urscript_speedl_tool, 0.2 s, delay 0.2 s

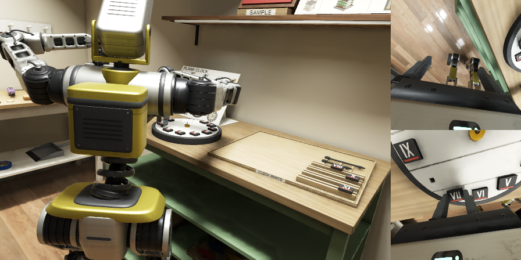R -121 332 1191, -3 100 -4, 73 0 -69, 35. L -359 217 1107, 0 100 0, 100 0 0, 110. Base. Camera 388, 2 29 96, 100 -8 0

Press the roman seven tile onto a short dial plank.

speedl(in_tool([0.002, -0.001, 0.046, 0.00, 0.00, 0.00]), a=5) # right
rq_move(197) # right
speedl(in_tool([0.000, 0.000, 0.000, 0.00, 0.00, 0.00]), a=5) # left
rq_move(0) # left
set_base([0.000, 0.000, 0.00])
